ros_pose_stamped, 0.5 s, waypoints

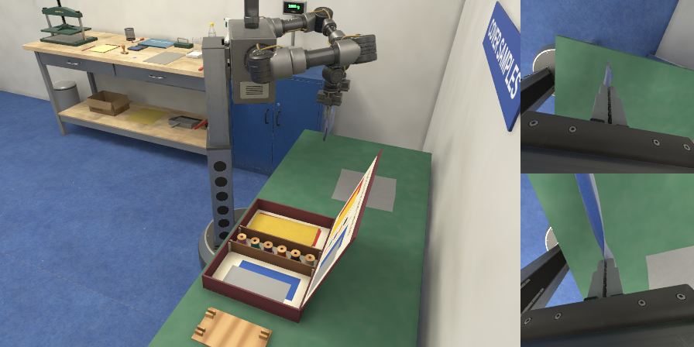R 406 -38 1005, -1 0 -100, 88 -47 -1, 2. L 494 129 1006, 0 0 -100, 88 -47 0, 2. Base. Camera -74 -1604 1752, 8 83 -56, 100 -10 0
right_pose: {position: {x: 0.4057, y: -0.0377, z: 1.0045}, orientation: {x: -0.856, y: -0.516, z: 0.003, w: 0.001}}
right_gripper: {position: 0.0019}
left_pose: {position: {x: 0.4939, y: 0.1290, z: 1.0059}, orientation: {x: 0.859, y: 0.513, z: 0.001, w: 0.001}}
left_gripper: {position: 0.0019}
base: {forward: 0.0000, left: 0.0000, turn_left: 0.000}

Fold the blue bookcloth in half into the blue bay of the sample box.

right_pose: {position: {x: 0.4057, y: -0.0389, z: 1.0044}, orientation: {x: -0.856, y: -0.516, z: 0.003, w: 0.002}}
right_gripper: {position: 0.0010}
left_pose: {position: {x: 0.4939, y: 0.1278, z: 1.0056}, orientation: {x: 0.859, y: 0.513, z: 0.001, w: 0.001}}
left_gripper: {position: 0.0000}
base: {forward: 0.0000, left: 0.0000, turn_left: -0.105}
